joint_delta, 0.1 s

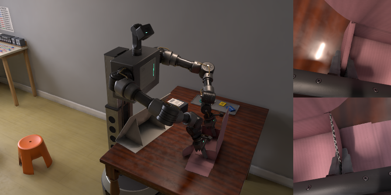R joints 80 14 -115 82 -48 -31 -30, 620 -113 18, 47 3 -88, 8 -100 0, 3. L joints 81 12 -112 83 -59 -28 -17, 606 115 36, 41 3 -91, 7 -100 0, 9. Torso joints 743. Base. Camera 921 -1432 1184, -42 76 -50, 87 49 1

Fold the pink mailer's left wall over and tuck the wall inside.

R491498494483514512481501 L485494494473518500485500 T499 B500500500
